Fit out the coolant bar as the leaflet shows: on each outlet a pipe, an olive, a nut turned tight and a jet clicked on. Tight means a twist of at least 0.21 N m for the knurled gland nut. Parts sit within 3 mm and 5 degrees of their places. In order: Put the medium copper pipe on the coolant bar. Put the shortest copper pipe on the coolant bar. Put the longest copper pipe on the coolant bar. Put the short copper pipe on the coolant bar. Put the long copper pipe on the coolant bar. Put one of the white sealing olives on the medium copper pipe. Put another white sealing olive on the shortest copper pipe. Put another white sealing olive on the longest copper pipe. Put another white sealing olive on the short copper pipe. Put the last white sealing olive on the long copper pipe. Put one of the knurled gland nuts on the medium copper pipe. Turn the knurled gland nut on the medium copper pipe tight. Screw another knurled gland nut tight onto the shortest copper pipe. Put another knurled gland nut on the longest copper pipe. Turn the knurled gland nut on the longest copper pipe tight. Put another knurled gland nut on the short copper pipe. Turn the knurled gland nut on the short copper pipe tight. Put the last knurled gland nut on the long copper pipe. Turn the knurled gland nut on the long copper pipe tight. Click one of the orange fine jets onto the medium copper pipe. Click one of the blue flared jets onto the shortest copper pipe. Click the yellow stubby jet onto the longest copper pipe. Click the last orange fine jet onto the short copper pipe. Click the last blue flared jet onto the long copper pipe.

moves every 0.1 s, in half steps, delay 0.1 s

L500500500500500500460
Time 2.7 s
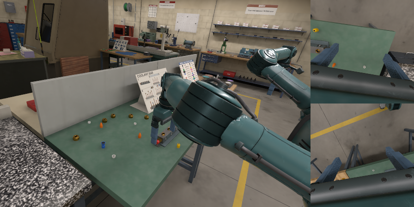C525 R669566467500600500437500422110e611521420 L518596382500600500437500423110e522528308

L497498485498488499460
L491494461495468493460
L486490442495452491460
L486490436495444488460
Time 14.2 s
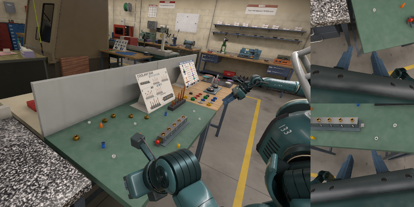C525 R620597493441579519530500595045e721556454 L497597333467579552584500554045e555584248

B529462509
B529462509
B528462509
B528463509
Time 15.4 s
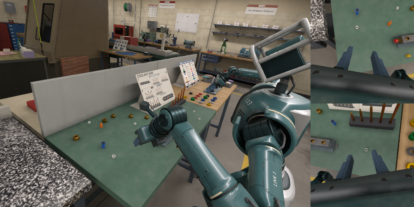C525 R609597544440579515524500597045e713556512 L497597376464579550581500559045e561584294

B504494501
hold
hold
hold
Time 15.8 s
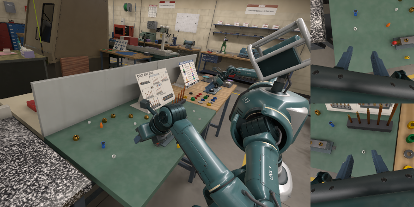C525 R608597547440579514523500597045e712556516 L497597379463579549580500560045e561584298

hold
hold
R479514510500504503493
R456528521500508503500
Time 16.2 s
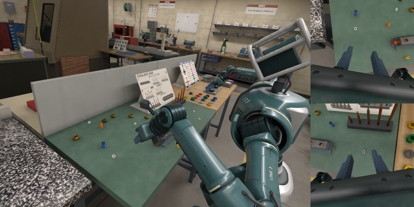C525 R608597547440579515524500597044e712556515 L497597379463579550580500560045e561584298

R436542529501514504500
R427546534503518506500
R423548536501520507500
R422548537503520509500
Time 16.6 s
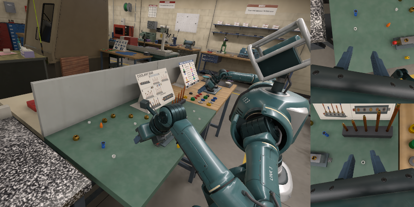C525 R594606554439577522534500594038e703565525 L497597379463579549580500560045e561584298

R420550539504520507500
R423550539504522507500
R427552537504520507500
R435554533506518506500
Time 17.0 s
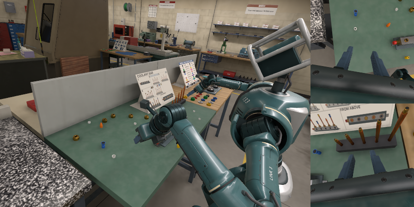C525 R578618561440573532547501588038e687583533 L497597379463579549580500560045e561584298

R450552523504514504500
R469546514503510503500
R487528507501506501500
hold
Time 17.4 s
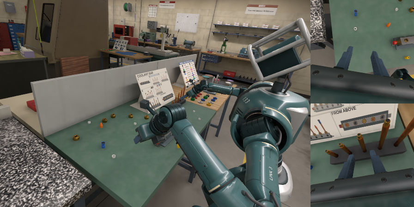C525 R569628565441571538555500584038e676594534 L497597379463579549580500560045e561584298

hold
hold
R489514514e489500503
R476526527e475510502
R470532529
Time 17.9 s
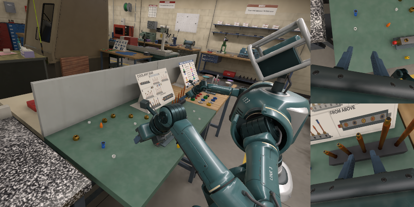C525 R568629567441571539556500583038e674595534 L497597379463579550580500560045e561584298

R474530522501500501500
R486518511
hold
hold
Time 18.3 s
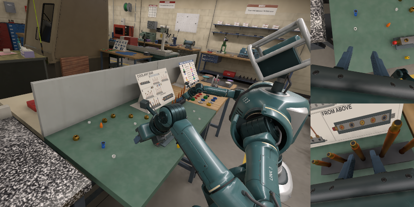C525 R563635571441571539555500583038e669598534 L497597379463579549580500560045e561584298

hold
R500500500500500500462
hold
hold
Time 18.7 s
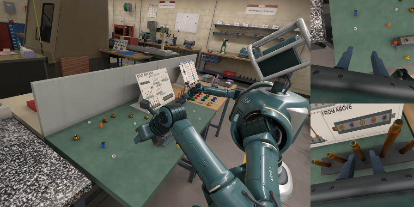C525 R563635571441570539555500583031e669598534 L497597379463579550580500560045e561584298

hold
hold
hold
R500482500
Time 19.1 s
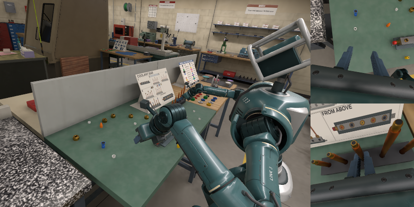C525 R563635571441570539556500583011e669598534 L497597379463579550580500560045e561584298

R500454500
R502428490500498500500
R505418470500494500500
R508430442500488500500
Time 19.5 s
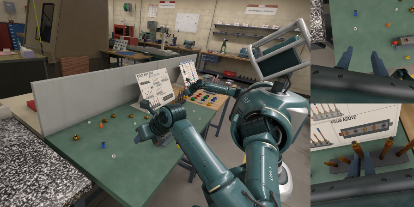C525 R563625570440570539555500584010e669596535 L497597379463579549580500560045e561584298

R508454414500482500500
R507474395500478500500
R504484390499476499500
R499488387499474499500
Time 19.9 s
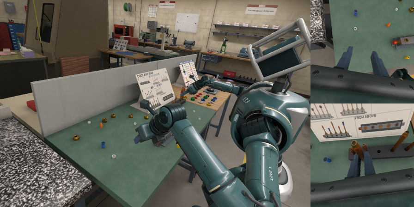C525 R565615551436570531543500590010e673592535 L497597379463579549580500560045e561584298

R492492388500474500500
R487494387500472500500
R485496387499472499500
R480496388500470500500
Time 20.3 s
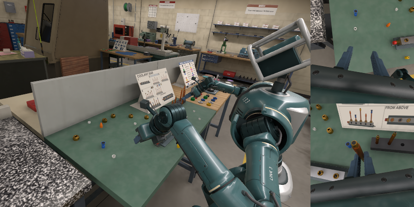C525 R563613527431570518525500597010e672593535 L497597379463579549580500560045e561584298

R476498389500470500500e455516502
R475500391500470500500
R475500388500470500500
R473500389500472500500
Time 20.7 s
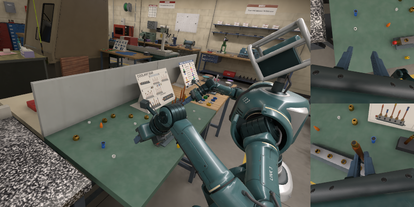C525 R558613504429571503503499600010e662596535 L497597379463579549580500560045e561584298

R470500392500472500500
R467504392499472499500
R466508393499472499500
R460510396499472501500
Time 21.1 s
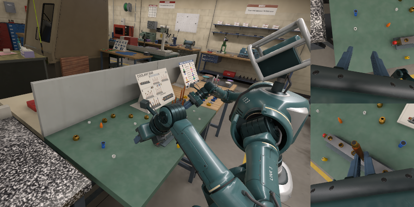C525 R552614480431571488483500598010e646602532 L497597379463579549580500560045e561584298

R456514400499474501500
R449516405500476500500
R445520409500478500500e421506459
R447522420499480501500e435506460
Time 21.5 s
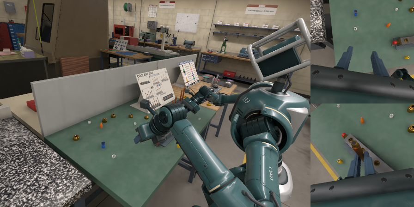C525 R542617459434571475464500593010e628607524 L497597379463579549580500560045e561584298

R456518440499486501500
R469512463500492500500
R485506484501496501500
R497502497
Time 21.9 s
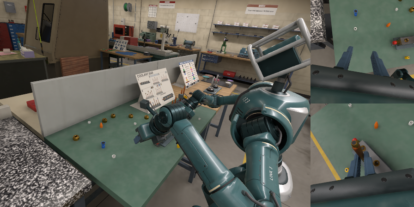C525 R534621447437571469456500590010e617608517 L497597379463579549580500560045e561584298

hold
hold
R482502493
R466502485497500500500
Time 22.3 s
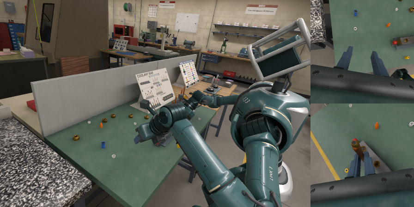C525 R534621447436571469456499590010e617608516 L497597379463579549580500560045e561584298

R459504481499500501500
R465506484
R475506488
R483504491499500501500
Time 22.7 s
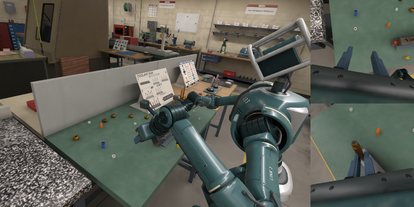C525 R526622444436570468456500590010e612608512 L497597379463579549580500560045e561584298

R492506497
R497508500
R500510500
R500512500
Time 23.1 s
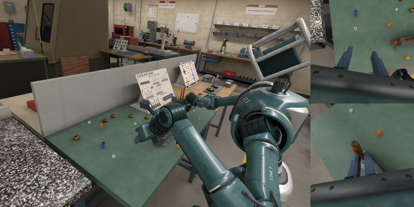C525 R525623443436570468456500590010e611609510 L497597379463579549580500560045e561584298

R500518500
R501524499
R501526499
R501524501
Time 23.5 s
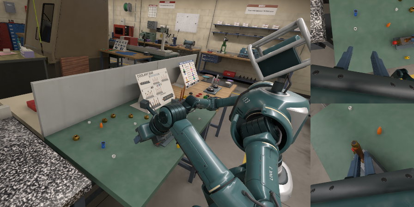C525 R525627443435570468456500590010e612610510 L497597379463579549580500560045e561584298

R501516501
hold
hold
R501504499501500499528
hold
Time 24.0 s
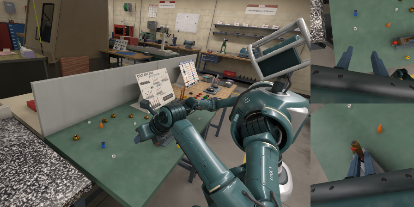C525 R525630443435569468456500590010e613612510 L497597379463579550580500560045e561584298

hold
hold
hold
hold
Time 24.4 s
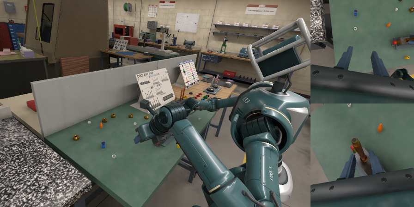C525 R525630443436570468456500590037e613612510 L497597379463579549580500560045e561584298

R503496503
R518480513
R535464530500502500500
R542464557499512499500
